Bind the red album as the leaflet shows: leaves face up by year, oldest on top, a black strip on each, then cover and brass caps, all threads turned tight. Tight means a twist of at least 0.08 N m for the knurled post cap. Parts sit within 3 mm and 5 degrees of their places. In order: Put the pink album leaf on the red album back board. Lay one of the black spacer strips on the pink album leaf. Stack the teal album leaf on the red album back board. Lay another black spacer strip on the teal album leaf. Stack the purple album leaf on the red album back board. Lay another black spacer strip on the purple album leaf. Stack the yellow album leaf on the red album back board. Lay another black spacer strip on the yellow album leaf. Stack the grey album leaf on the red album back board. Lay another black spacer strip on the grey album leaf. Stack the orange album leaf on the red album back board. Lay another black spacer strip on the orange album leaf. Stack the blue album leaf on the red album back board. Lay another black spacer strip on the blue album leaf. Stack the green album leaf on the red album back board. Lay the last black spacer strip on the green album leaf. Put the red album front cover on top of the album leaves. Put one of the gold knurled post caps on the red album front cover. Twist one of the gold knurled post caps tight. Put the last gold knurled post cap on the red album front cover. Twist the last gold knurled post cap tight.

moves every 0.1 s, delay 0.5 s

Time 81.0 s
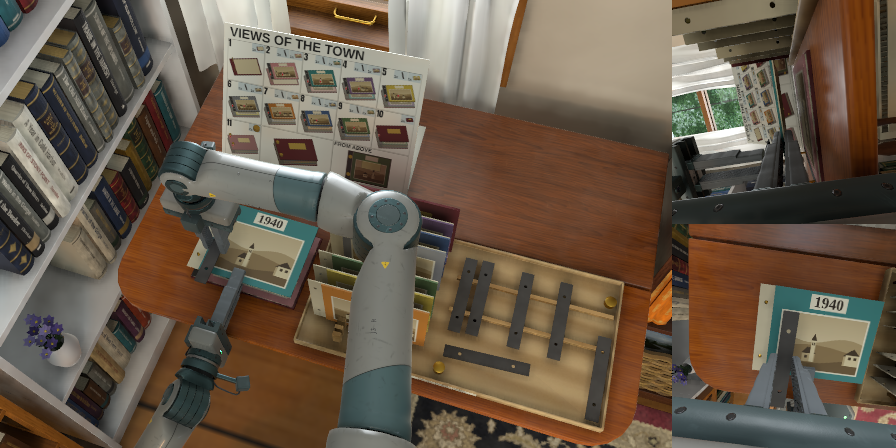C560 R424801415500600500594500466023e508739385 L435812406532499595499600501004e369842279

hold
hold
hold
L501501499
L502501497
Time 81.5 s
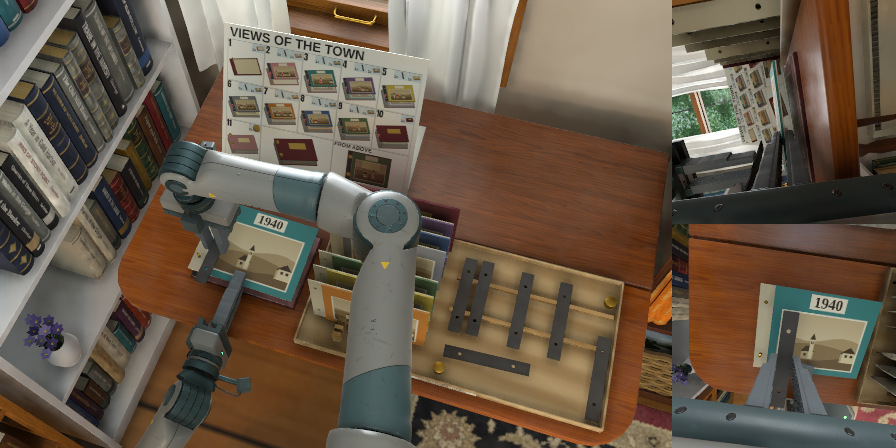C560 R424801415500600500594500466023e508739385 L435816406531503595497600498007e369843279

L503501495
L506501491
L508500487
L510501484
L511501482
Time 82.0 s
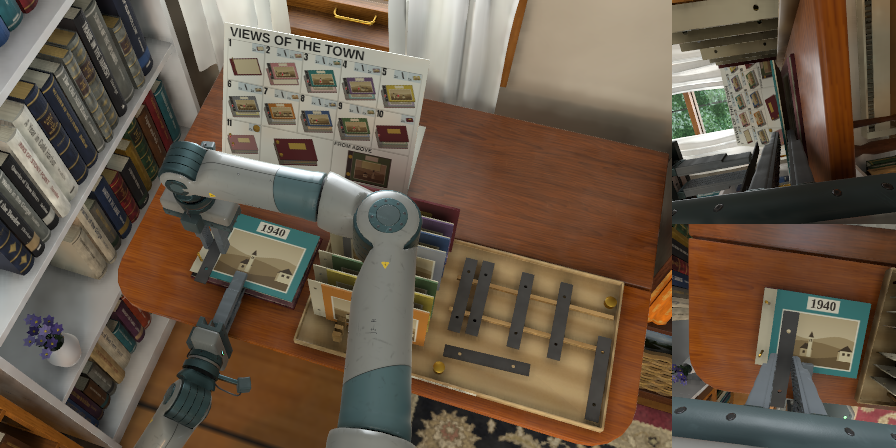C560 R424801415500600500594500466023e508739385 L435817406531506595497600495012e368842279

L510501482
L509501483
L508501487
L506501491
L504501495
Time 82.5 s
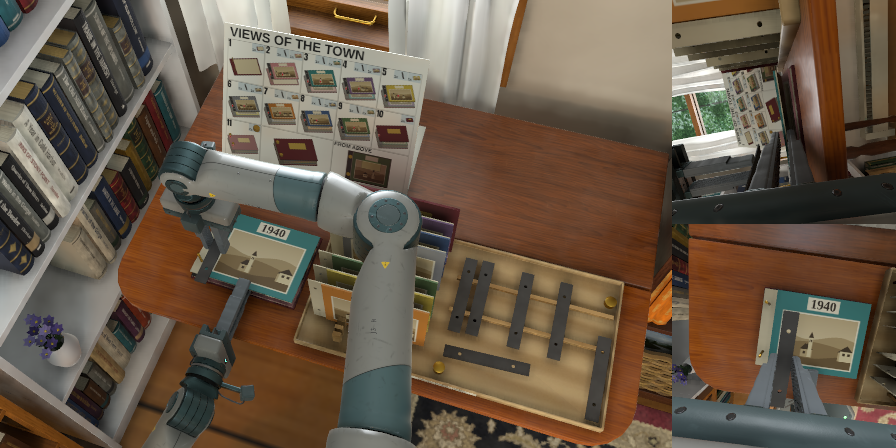C560 R424801415500600500594500466023e508739385 L438817401532506595497600494012e370844276

hold
hold
hold
R500501502
R499503505
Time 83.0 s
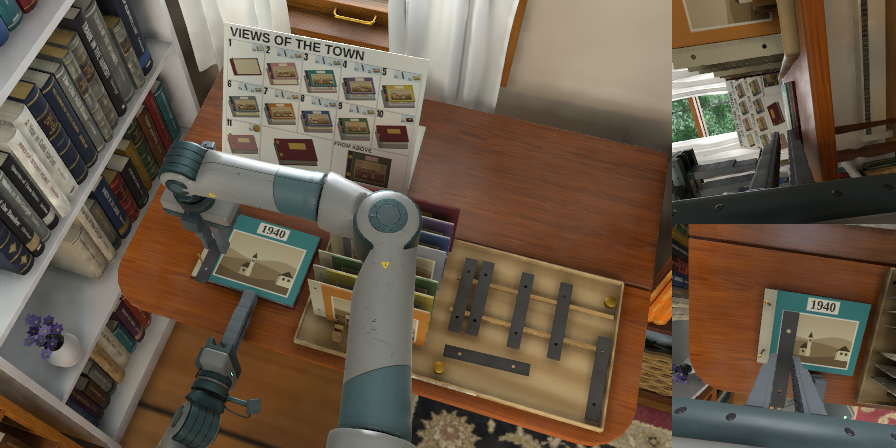C560 R424801415500600500594500466023e508739385 L440817396532506595497600495012e372845272

R495506510
R493509515
R490511520
R488512523
R489513522
R490513519
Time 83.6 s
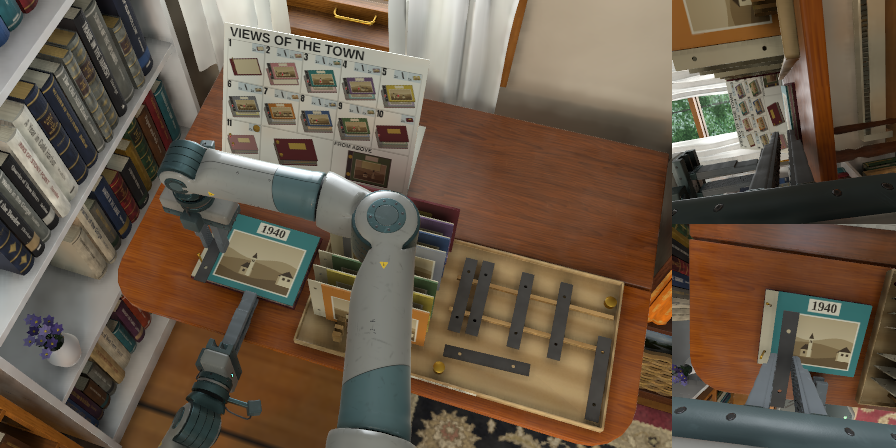C560 R424802416500600500594500466023e507740385 L440817396532506595497600495012e372845271

R494512514
R496510509
R499508504
R500507501
R501507500
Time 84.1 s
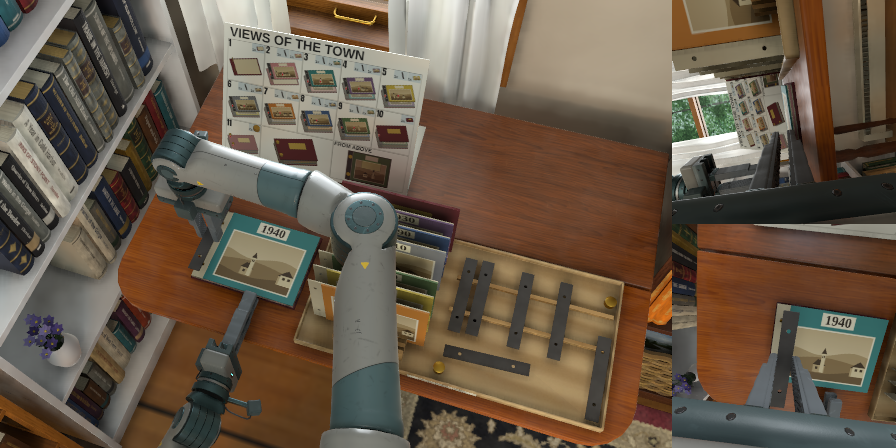C560 R418807426500600500594500466023e498742386 L440817396531506595497600495012e372845271

R501507500
R501506500
R502505499
hold
R502502499
